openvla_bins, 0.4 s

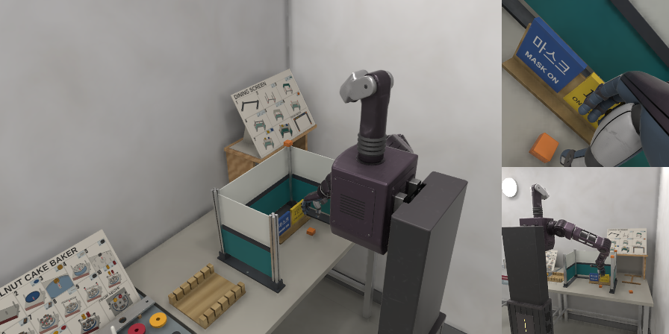R 249 192 1750, 7 87 49, -80 -25 55, 41, tips 13 13 104, 18 66 106, 3 66 105, -11 66 102, -23 68 92. Base. Camera 1157, -7 -87 -50

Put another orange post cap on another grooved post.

128 137 133 128 128 128 131 128 128 128 128 128 128 128 128 128 128 128 128 128 128 128 128 128 128
